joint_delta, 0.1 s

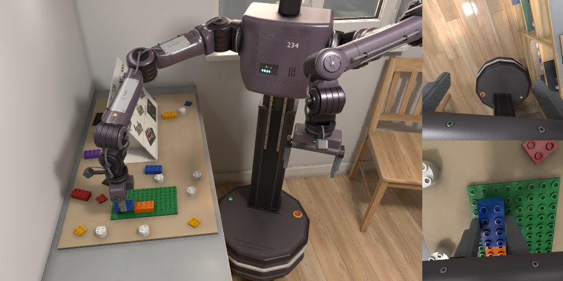R joints 80 46 -101 54 -71 5 -14, 568 -413 851, 0 0 -100, -92 -40 0, 31. L joints 131 26 -124 95 -72 35 154, 509 142 1114, 0 0 -100, 0 -100 0, 110. Torso joints 769. Base. Camera 1220 86 1730, -75 -23 -62, -29 96 0

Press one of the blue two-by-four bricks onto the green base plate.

R491496500495509499500469 L500500500501500500500500 B500500500
